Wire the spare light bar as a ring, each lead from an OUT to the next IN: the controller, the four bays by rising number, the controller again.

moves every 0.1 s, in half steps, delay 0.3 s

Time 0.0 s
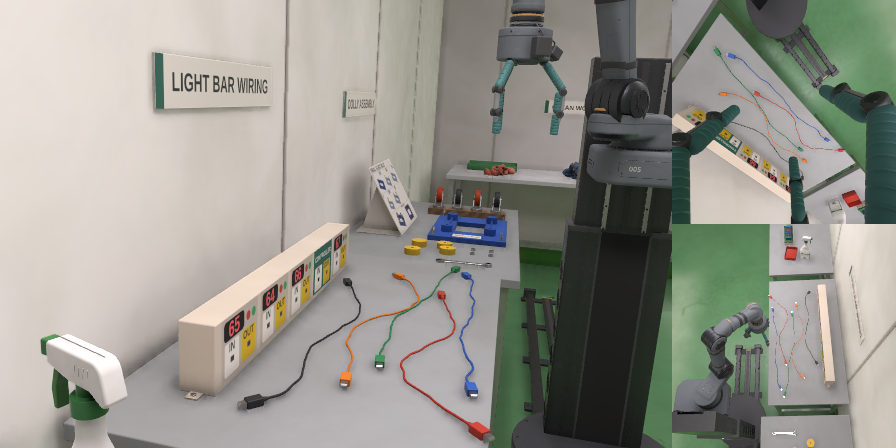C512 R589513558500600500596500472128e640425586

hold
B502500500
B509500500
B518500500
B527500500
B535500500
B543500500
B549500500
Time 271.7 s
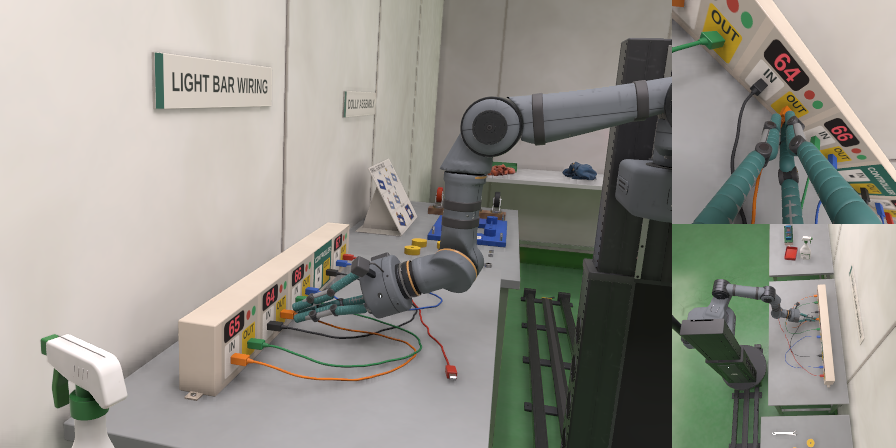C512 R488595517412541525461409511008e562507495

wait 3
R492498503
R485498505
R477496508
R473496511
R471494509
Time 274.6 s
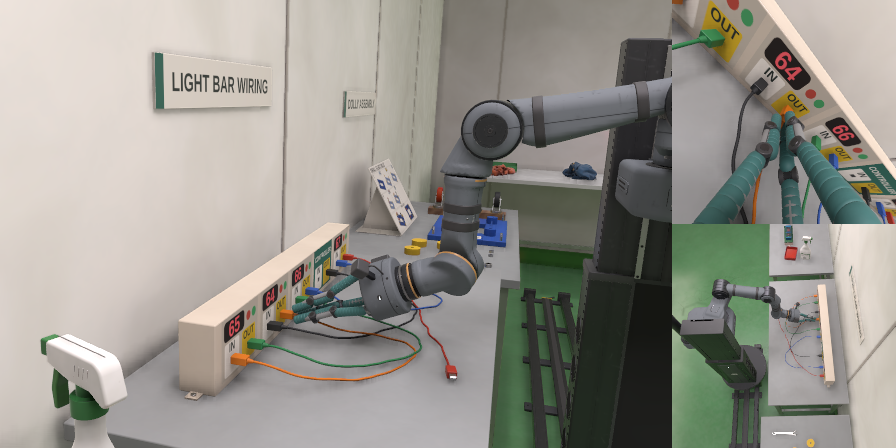C512 R488596517412540526461408511011e562508494

R504492499
R508476497
R515456495
R525440494500498500500
R535446492500492500511
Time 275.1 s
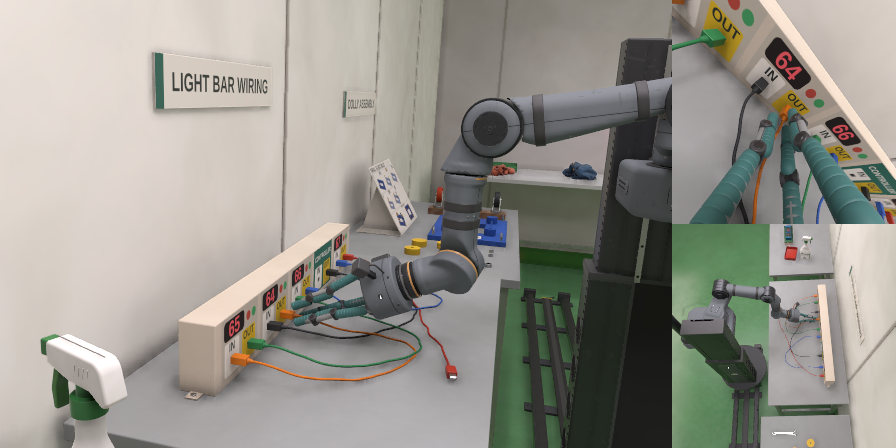C512 R488596517412541525460409511020e562507494

R543468488500482502500
R547490488500474502500
R547498488500466500500
R545500488500460500500
R543502488498458500500
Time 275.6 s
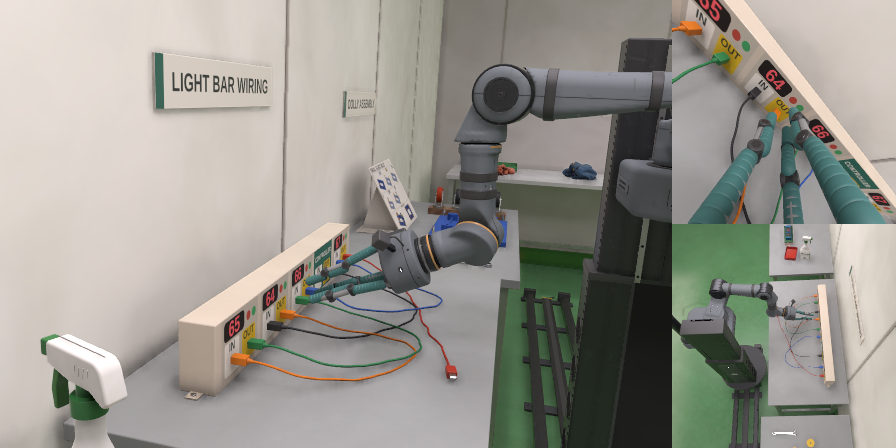C512 R496583515411541520460409508027e566494498

R543502488498460500500
R543500488498460500500
R545500488500458500500e521504594
R545502490500458500500
R543502490498458500500
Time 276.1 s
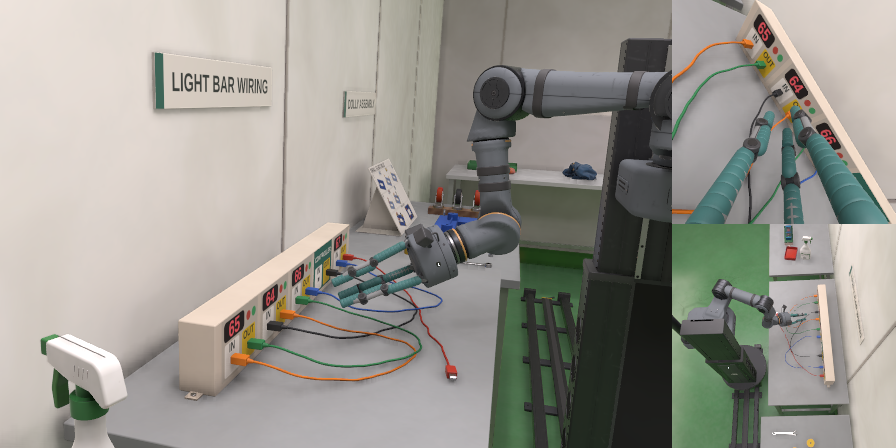C512 R508583511409541489460409495031e573494520

R545502488498458500500
R544500486500458500500
R543502488500458500500
R543502488500460500500
R545502488500460500500
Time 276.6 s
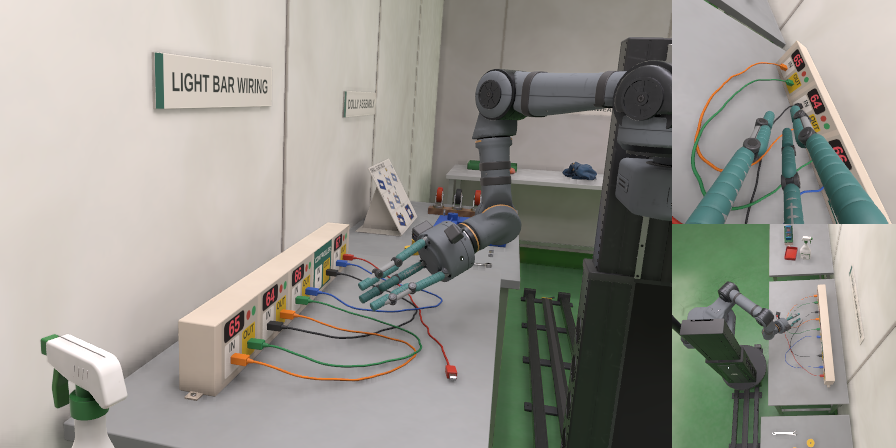C512 R520583508419540457465408481031e579495541

R545502488500460498500
R543502490500460498500
R543502490500460500500
R543500488500460500500
R540500487500460500500
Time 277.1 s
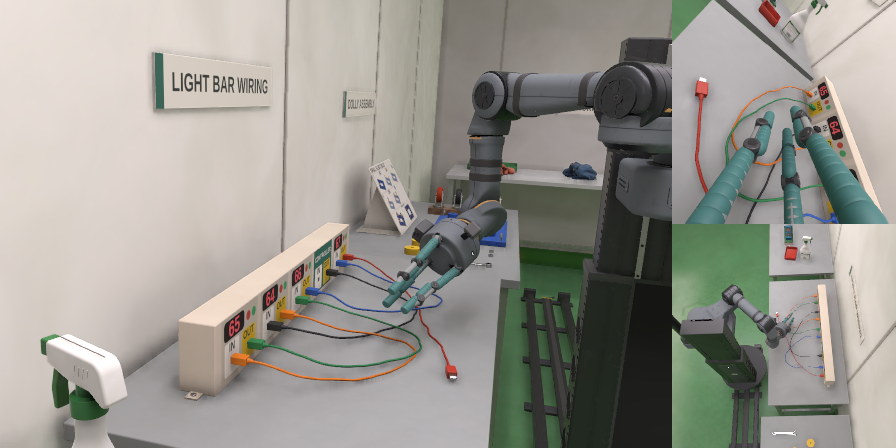C512 R531583505440539431474408470031e578495551

R541502489500460500500
R541510489500462500500
R541522489500462500500
R538532487500464500500e477540486
R533538490500468500500
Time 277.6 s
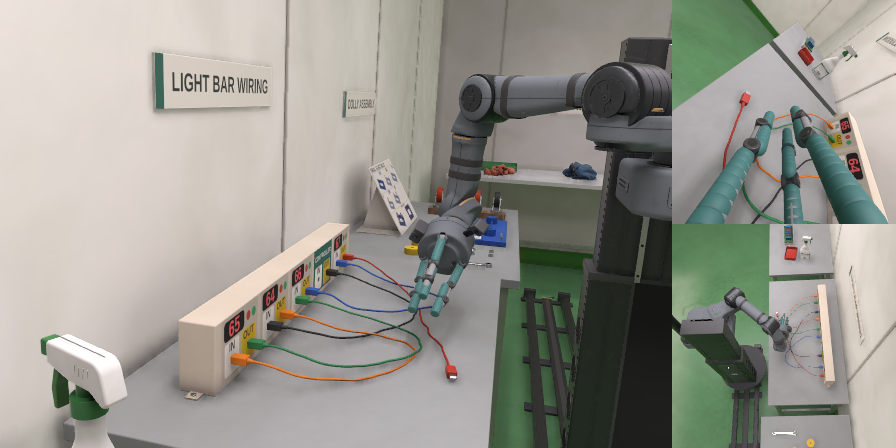C512 R543583502469539413487408463031e573497554

R523534492500478500500
R511524496500490500500
R506514499500496500500
hold
hold
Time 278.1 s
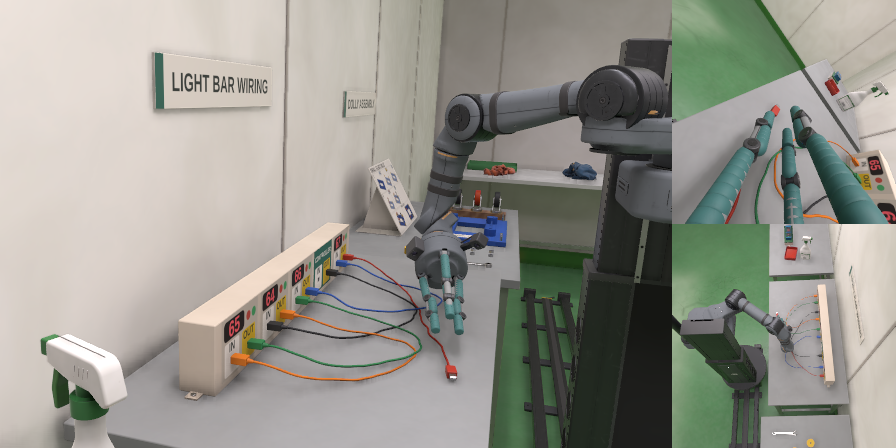C512 R552591499496539408499408461031e567507552

hold
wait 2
R498498500
hold
R498498500
hold
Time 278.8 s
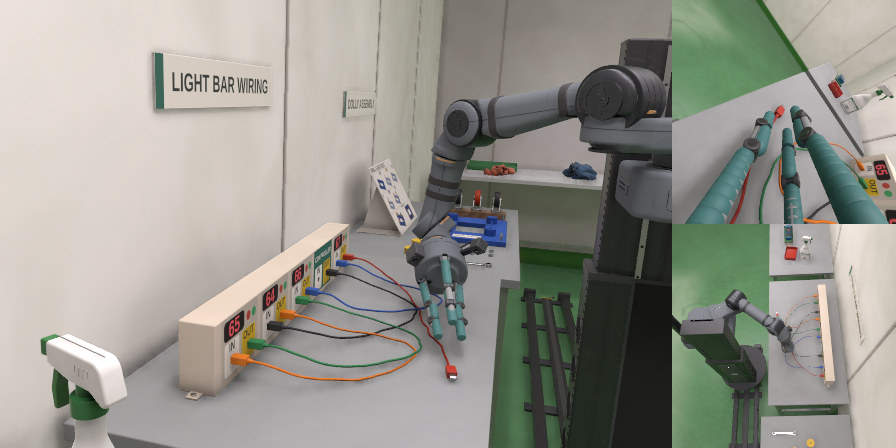C512 R553593499498539408500408461031e566508552

hold
R498502478
R496504456502502500500
R496508444
R496512444500502500500
R496520456500502498500
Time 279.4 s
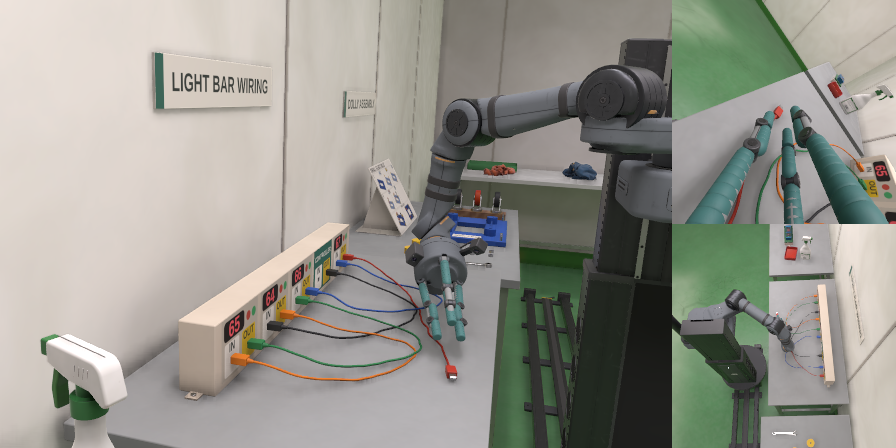C512 R552593496498539408499408461031e566508551

R497526474
R498528488500502500500
R499526496
R500518500
R500512502500500500479
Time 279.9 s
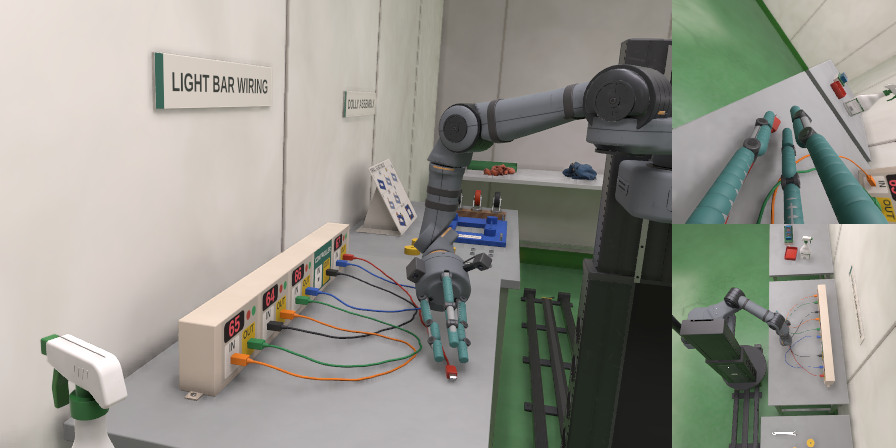C512 R551598485497539408498408461031e563510543

R500508500
hold
hold
hold
hold
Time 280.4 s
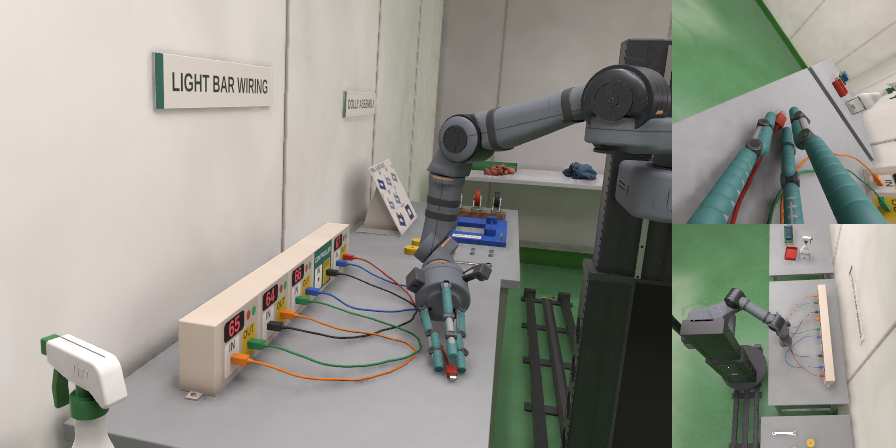C512 R551601484496539408498408461022e563515543

hold
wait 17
R500482500
R500462502
R495440509500504500500
R491426518500510500500
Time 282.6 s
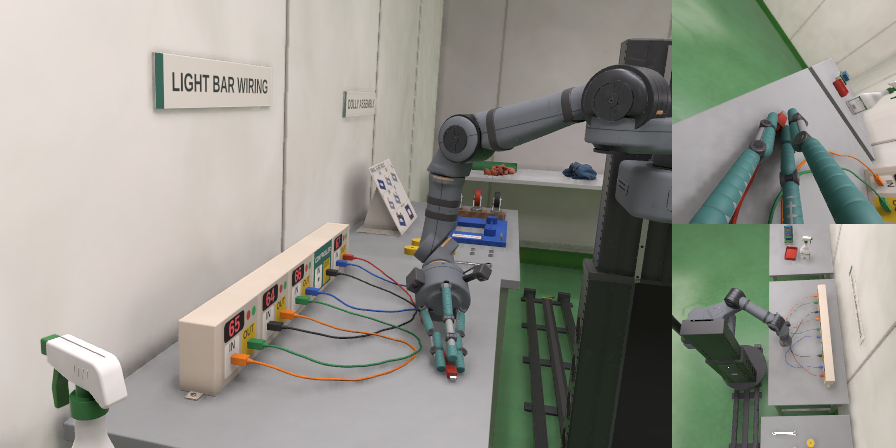C512 R551601484496539408498408461020e563515543

R484440535498520500500
R478466550498530500500e544474531
R476486559496536501500
R474496559498536500500
R472500560500536500500
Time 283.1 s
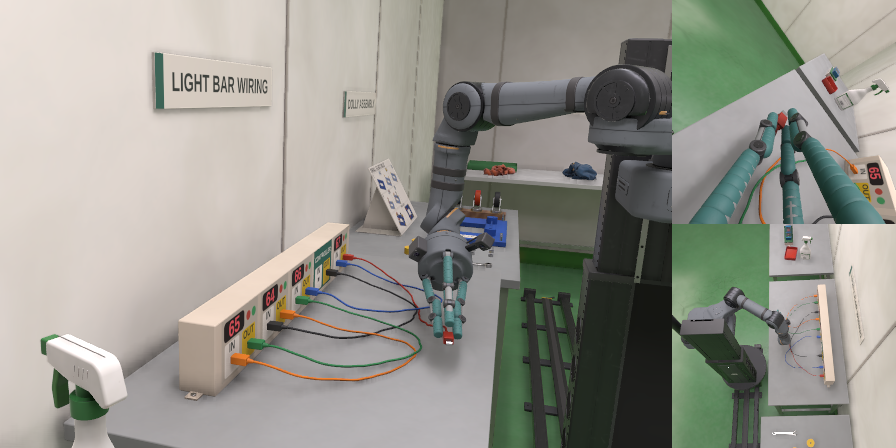C512 R549587489488541409495409460020e565499546

R470500560500536500500
R472502562500538500500
R474500559500538500500
R472500560502538500500
R472500560502536500500
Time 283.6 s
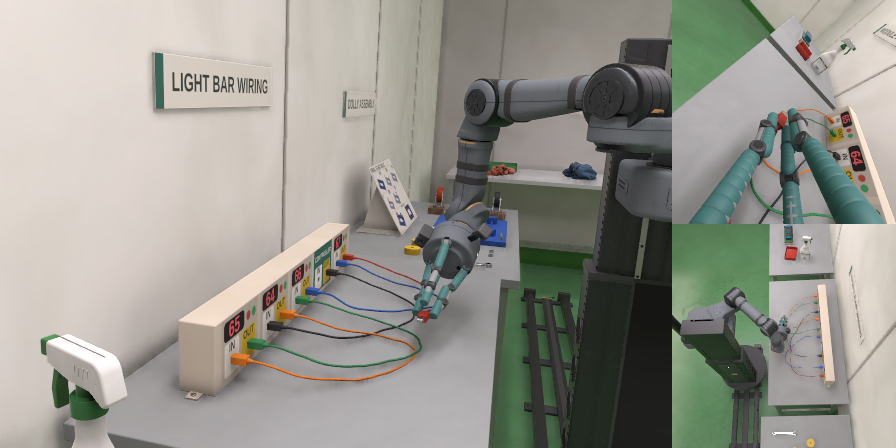C512 R542585505459539418482408465020e577498556

R472500560500536500500
R472500560500538502500e528504499
R472500560500538502500
R472500558500536500500
R472500560500538500500
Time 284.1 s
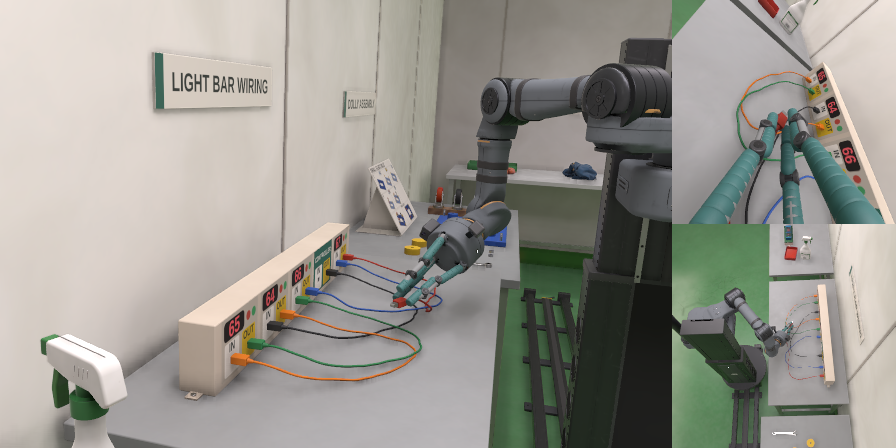C512 R535585519436540435472408472020e586497560

R472500560500538500500
R472500560500538500500
R472500560500538500500
R472500558500536500500
R470500560502538502500
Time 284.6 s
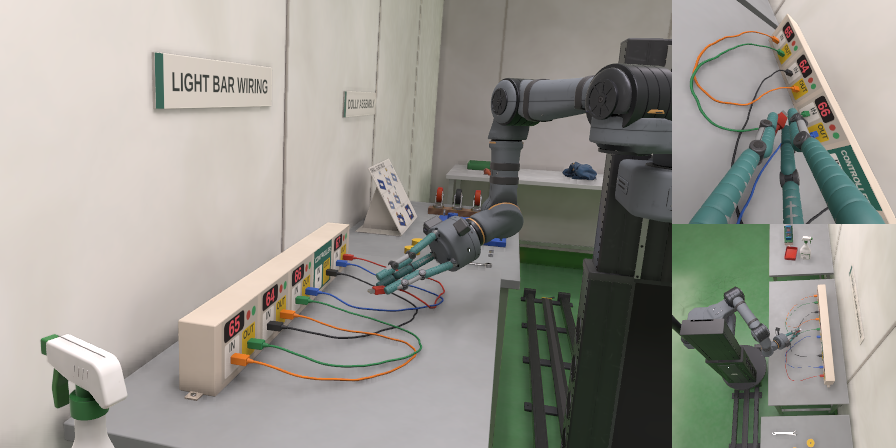C512 R527585537416539464464408484020e590497559

R466500561502538502500
R464504561500538500500
R458512564500538500500
R456522563500538500500
R459528554502532500500
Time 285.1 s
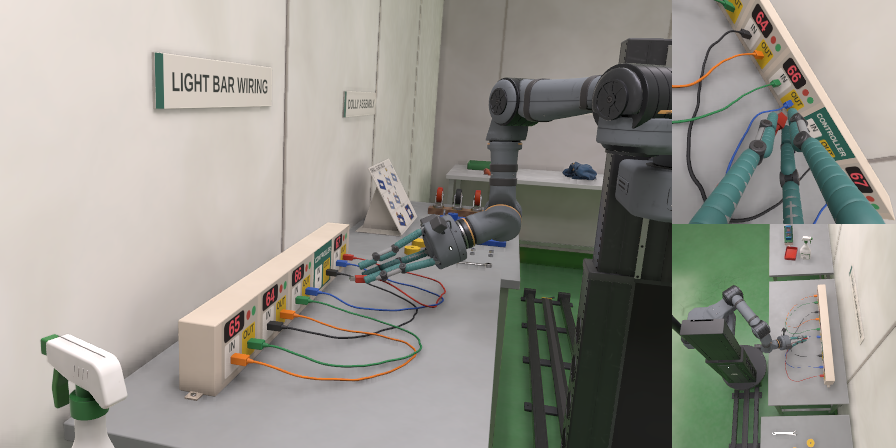C512 R520585552408539491461408496020e587498554

R467530542502526500500
R478524526500518500500
R486516513
hold
hold
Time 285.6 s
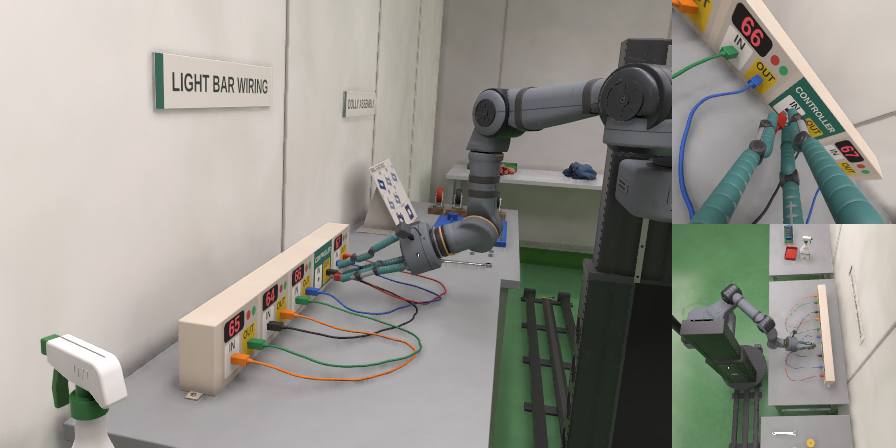C512 R508591569411539522462408509020e578504546

hold
hold
hold
hold
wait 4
R494502501500502500500
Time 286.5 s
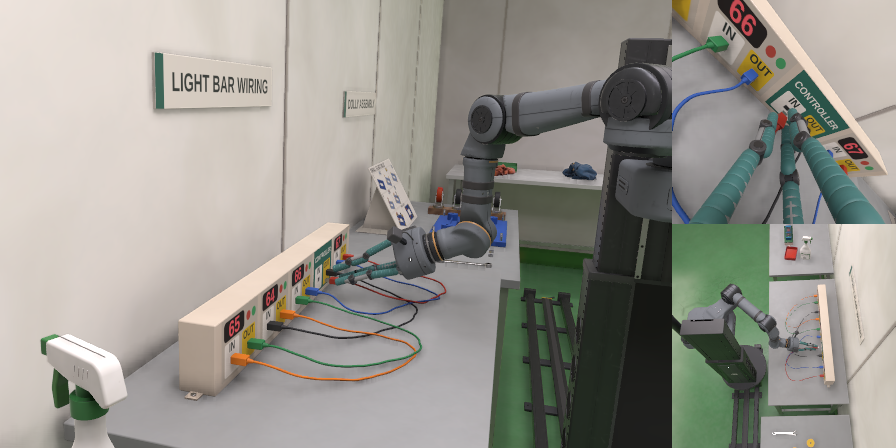C512 R507593571412539525462408510020e577506544

R488502502
R486502502502502500500
R486500502
R486500502
R487500504
R494500509
R498500511
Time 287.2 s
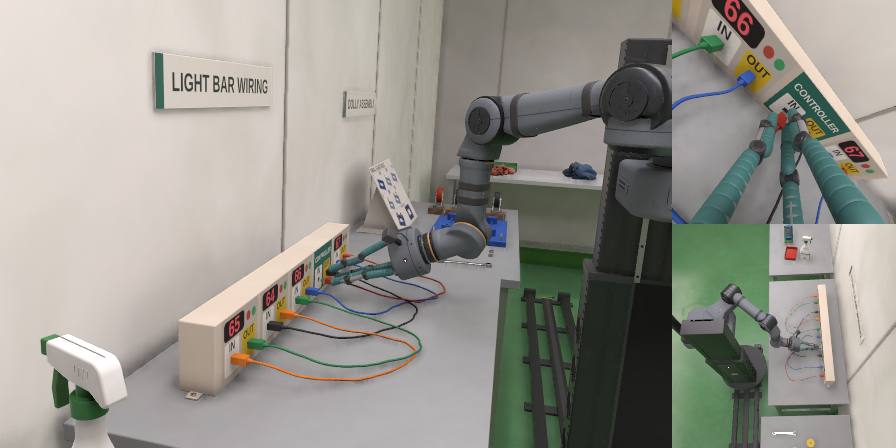C512 R504593571412539527462408510020e575507543

R495500507
R489500504
R484500503
R483500505
R481500505
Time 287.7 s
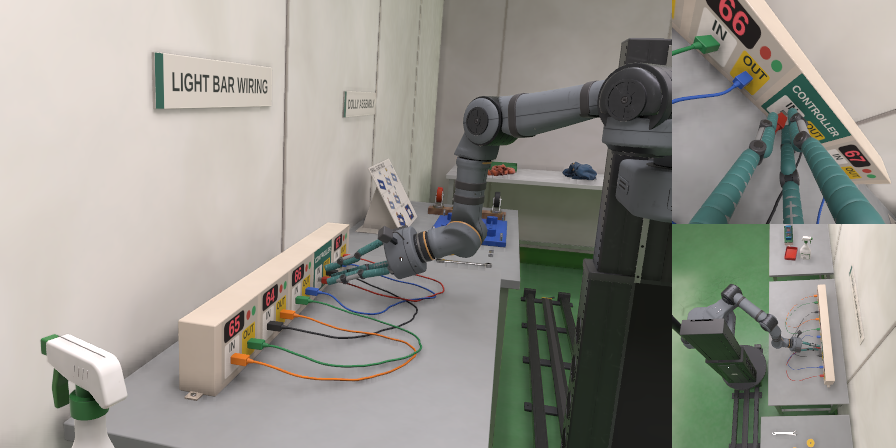C512 R502593572412539526462408510020e574507543

R479502506
R481500505
R481500505
hold
hold
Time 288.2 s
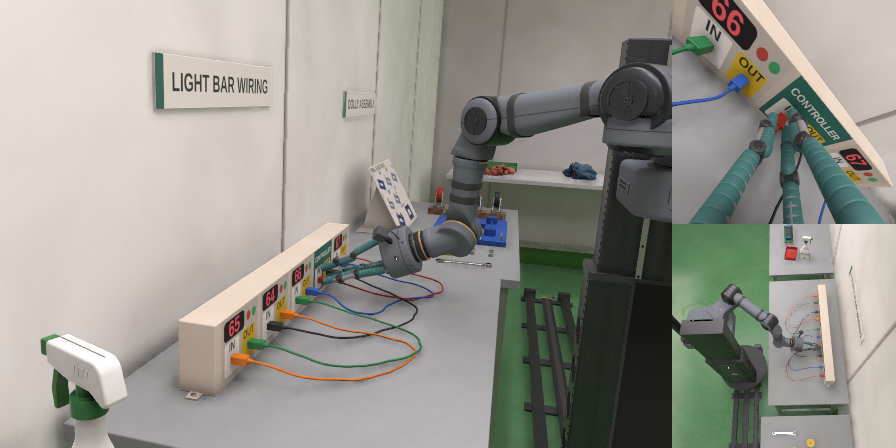C512 R500594573412540527461408511020e572507542

R487500504
R492500501
R494500501
R496500501
R496500501500500502500
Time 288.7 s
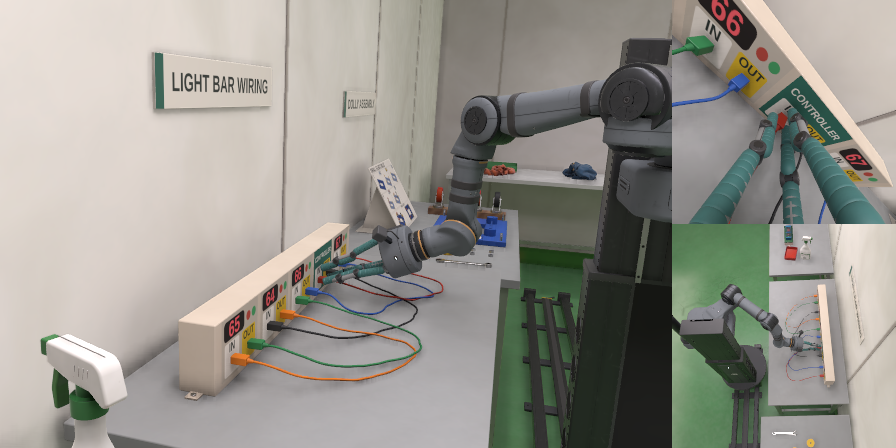C512 R500594573412540527461408511020e572507542

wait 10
R498500500
R500500500
R502500500
R504500499
hold
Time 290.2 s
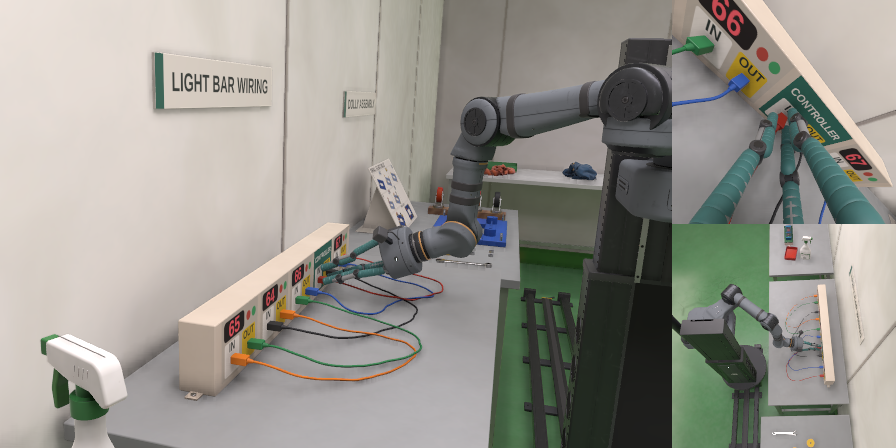C512 R500594573412540527462408511020e573507542

hold
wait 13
R500500500500500500510
R500500500500500500504
R504502499
R510504498500500498500
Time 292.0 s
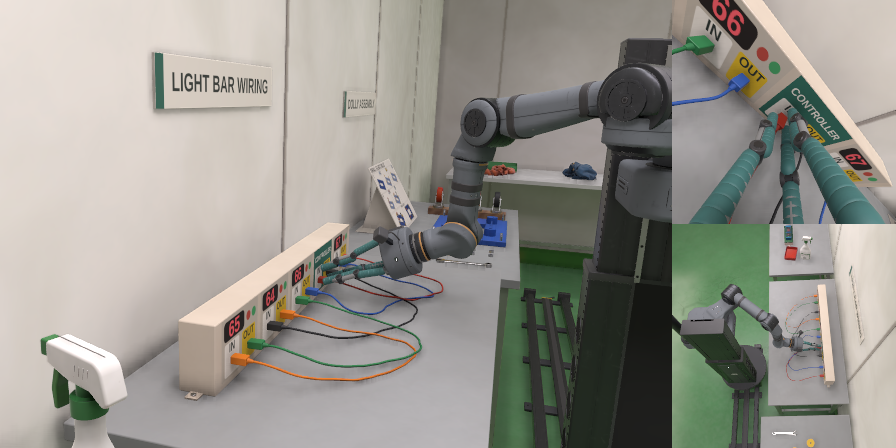C512 R500594573412539527462408510020e573507542

R513506496
R513506496498498498500
R511504496
R506502501
R502502500
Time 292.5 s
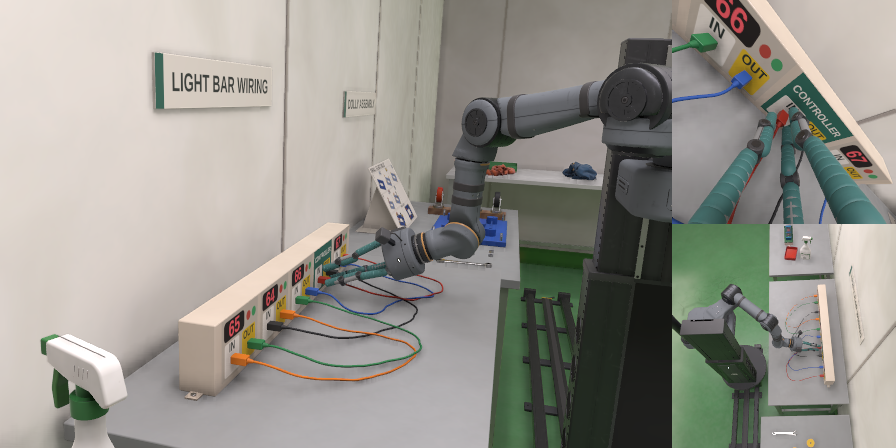C512 R502594572412540527462408510024e574507543

hold
hold
R500500500500500500476
hold
hold
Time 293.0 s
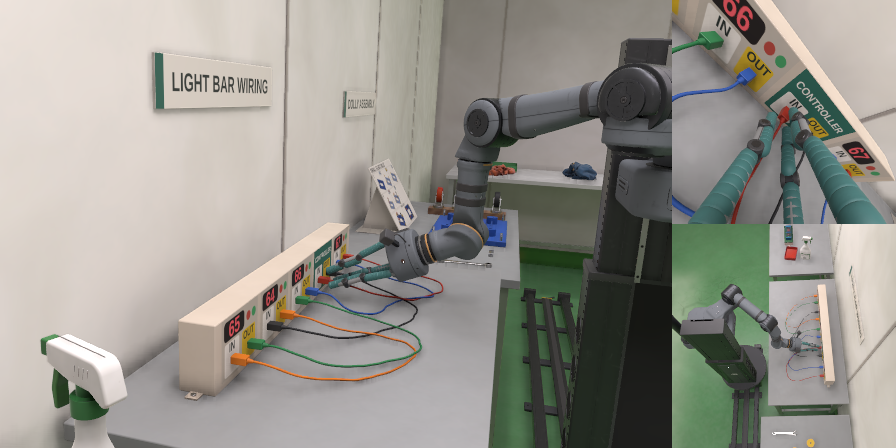C512 R503595572412540526461408511024e575508544

hold
hold
hold
hold
hold
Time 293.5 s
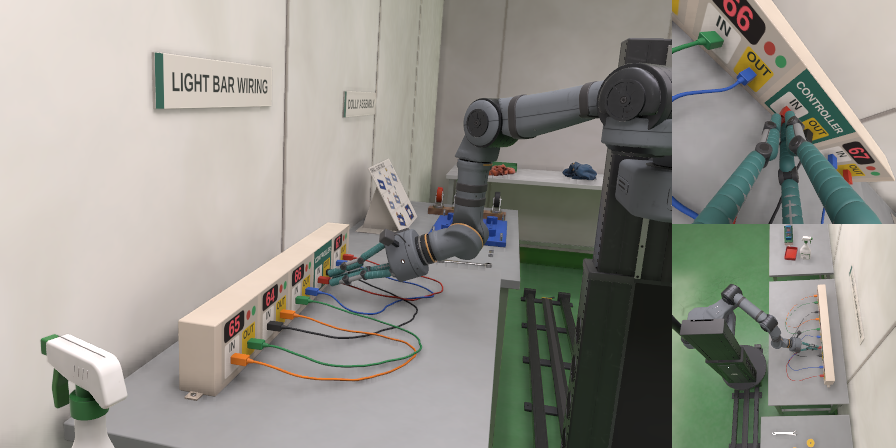C512 R503595572412540526461408511008e575508544

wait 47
R494500501
R487500504
R481498505
R475498506
R471498507
R469498507
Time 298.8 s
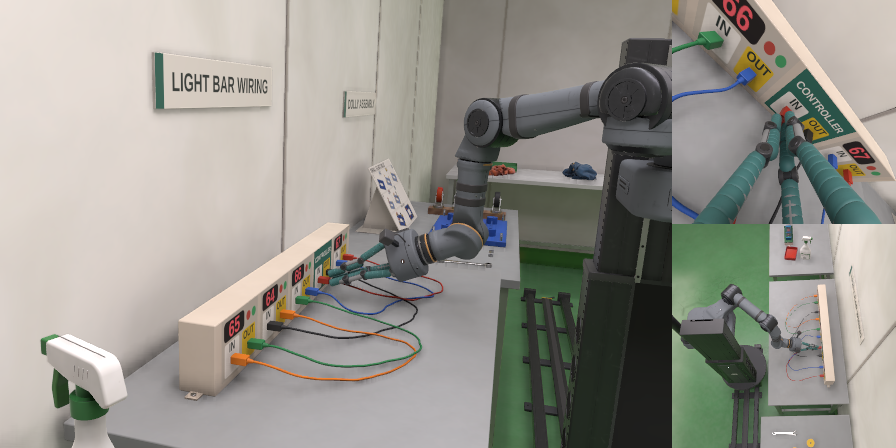C512 R503595572412541526461409511008e574508544

hold
R475496506
R483496505
R492496501
R496496501
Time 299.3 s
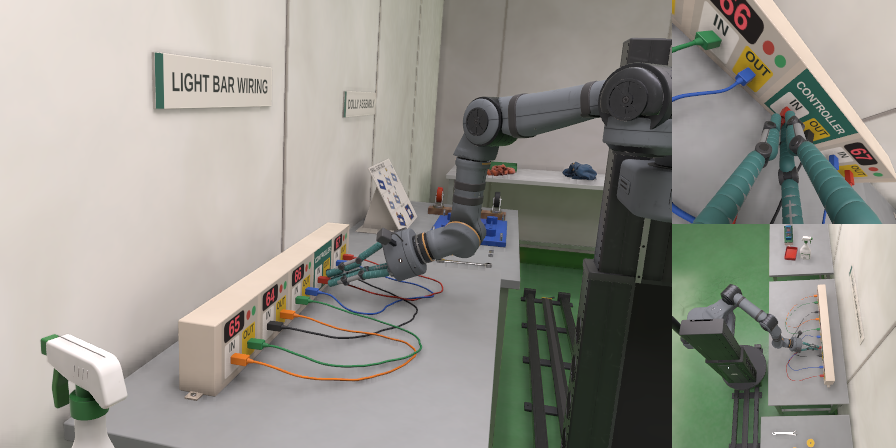C512 R503596572413542526460409512009e573507543

R500496500
hold
R500496500
R500496500500500500500
hold
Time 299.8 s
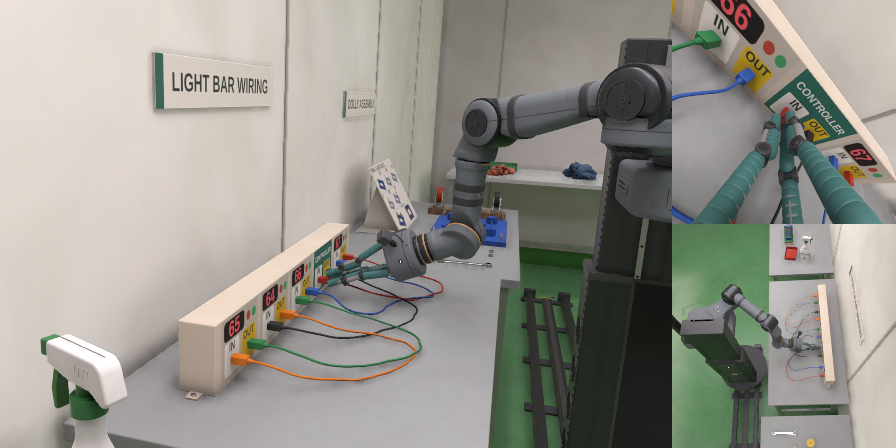C512 R502596572412541526461409511009e574508543

hold
hold
hold
hold
R500496500
hold
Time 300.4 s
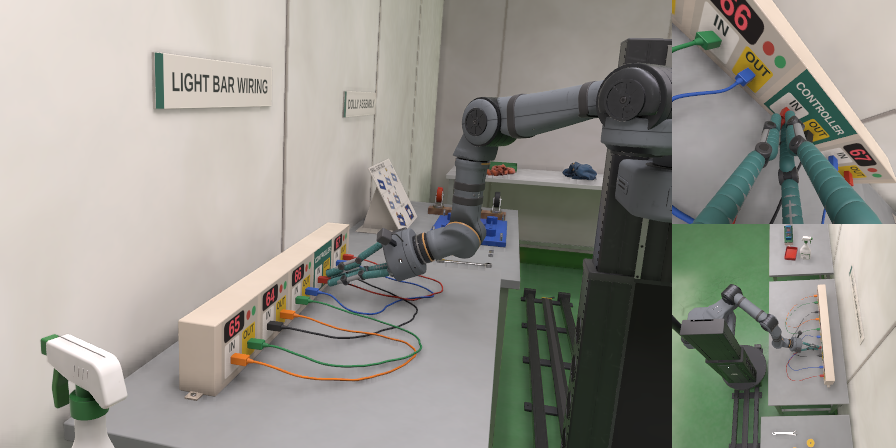C512 R502595572413541526460409512009e574507543

hold
R502496500
R502498500
R504498499
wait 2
R504498499500500502520
hold
R504498499500500500500
hold
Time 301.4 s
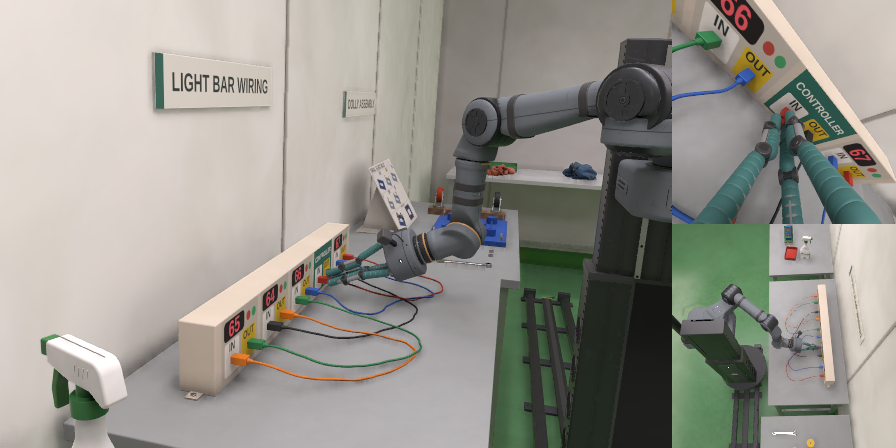C512 R502595572412541526460409511009e574507543

hold
hold
R504492497
R510474496
R521450494
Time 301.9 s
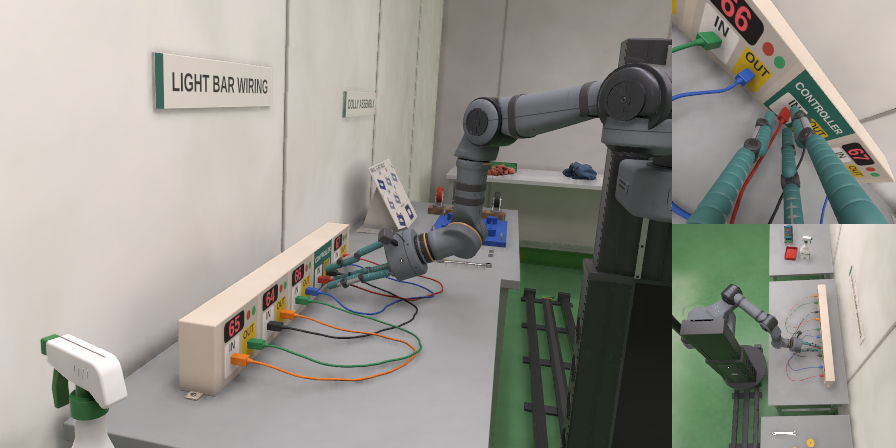C512 R503595572412541526461409511029e574507543

R533426490
R545416488
R554416484
R562432481500500500531
R566458480
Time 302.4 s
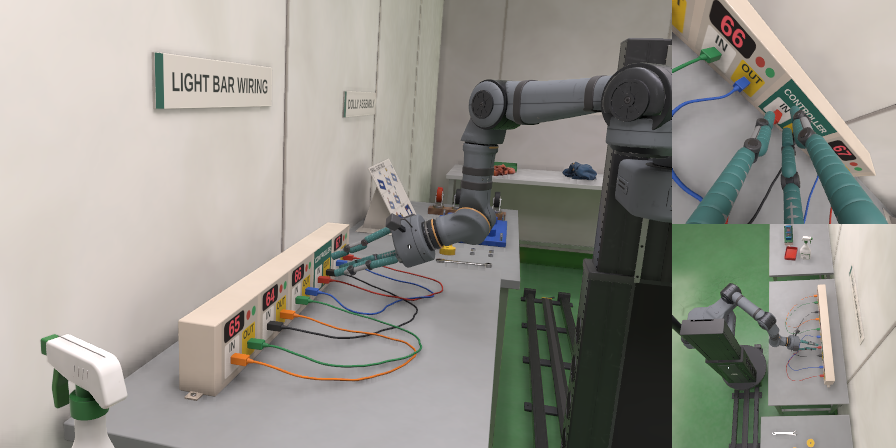C512 R507585571412541526461409511029e577497543

R564482481
R554496484
R539500489
R521502494
R508502497
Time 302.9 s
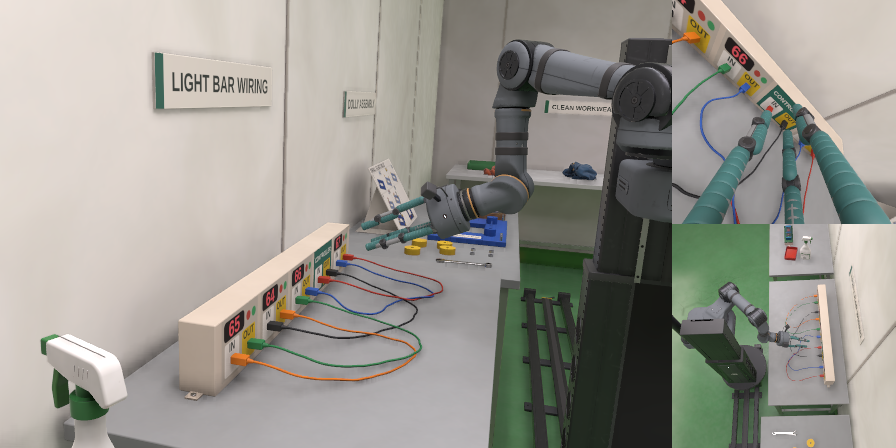C512 R524570566413541527460409511043e589481544

hold
R500500500
hold
hold
hold
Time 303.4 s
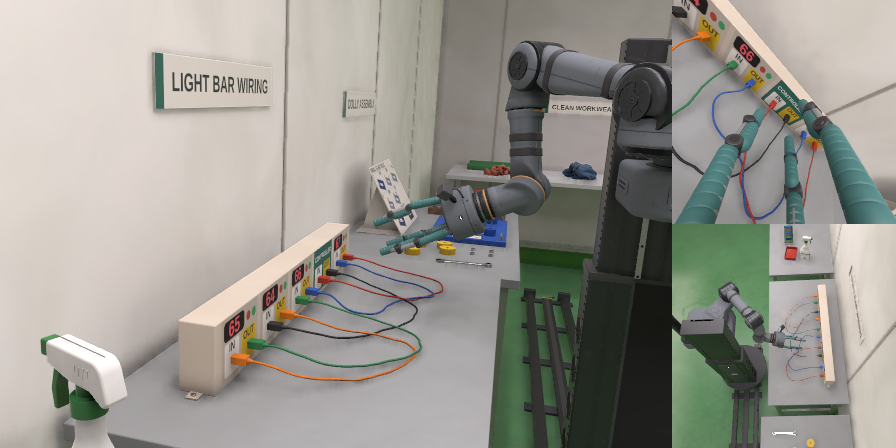C512 R529570564413541526461409511060e593481546

hold
R500502500
hold
R500502500
hold
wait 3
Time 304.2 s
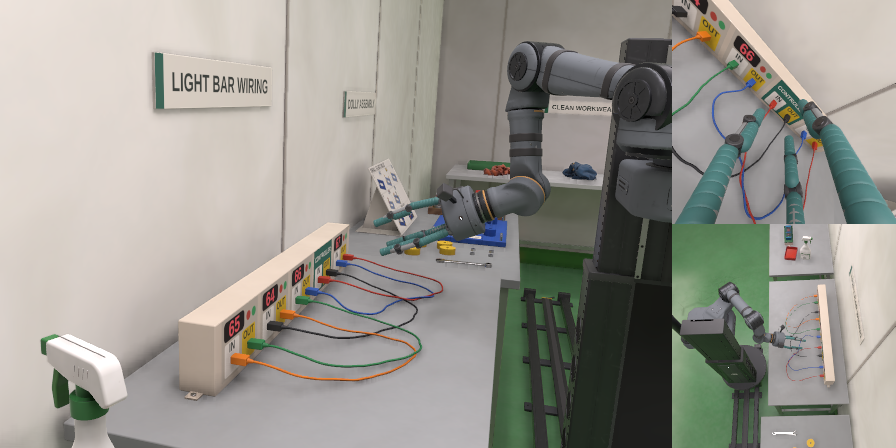C512 R529570565413541526461409511060e593481546

hold
hold
hold
hold
hold
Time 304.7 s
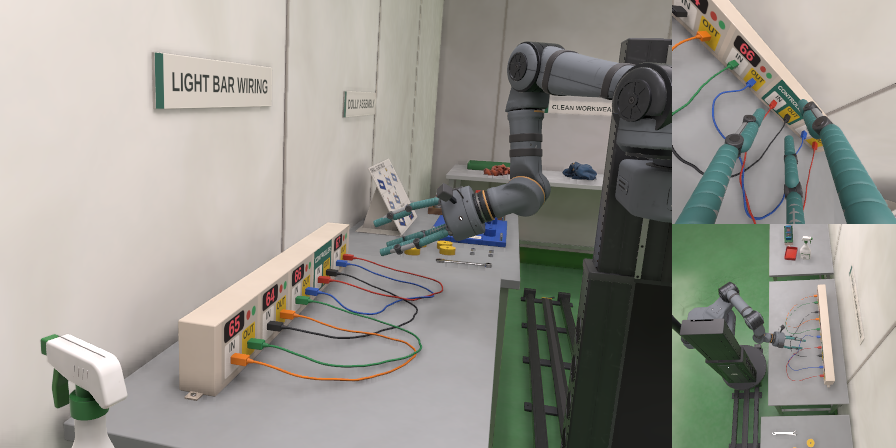C512 R529570565413541526461409511060e593481546

hold
hold
hold
hold
hold
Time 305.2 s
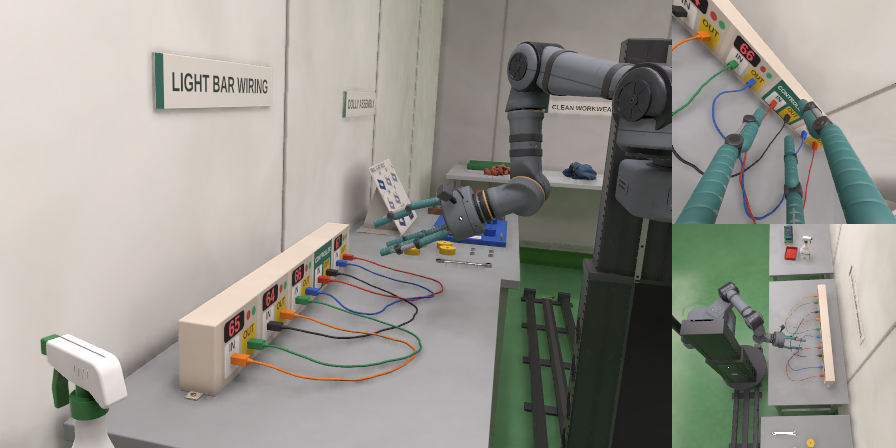C512 R529570565413541526461409511060e593481546

done
